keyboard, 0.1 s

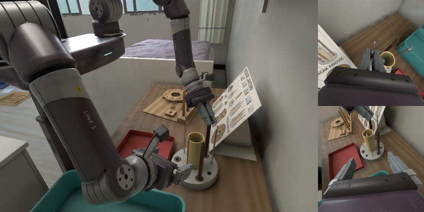R 15 372 333, 47 57 68, 82 1 -57, 94. L 168 386 521, 34 65 -68, -90 0 -44, 12. Base. Camera 598, -2 52 86, 100 4 0

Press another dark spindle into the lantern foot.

L> f1 x12
